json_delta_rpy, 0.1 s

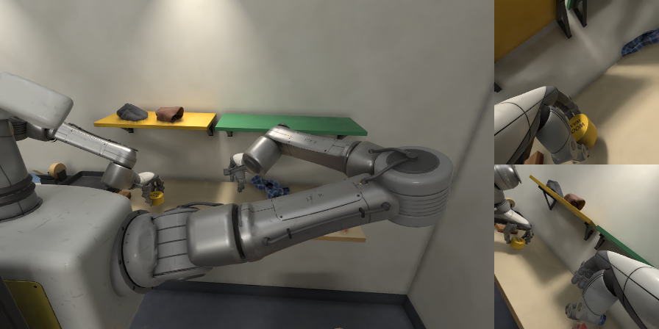R 502 -293 208, 29 11 -95, 89 35 31, 38, tips 14 24 134, 25 78 136, 6 78 135, -11 79 131. L 613 47 69, 27 -5 -96, -95 16 -27, 52, tips 13 -14 134, 25 -83 135, 6 -83 136, -11 -76 132. Base. Camera -238 -360 622, 91 4 -42, 5 -100 2

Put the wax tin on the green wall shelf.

{"right": {"position": {"x": 0.0, "y": -0.3, "z": -0.1}, "grip": 0.36}, "left": {"position": {"x": -11.0, "y": -7.6, "z": 6.8}, "rotation": {"roll": -0.1, "pitch": 0.1, "yaw": -0.9}, "grip": 0.36}}
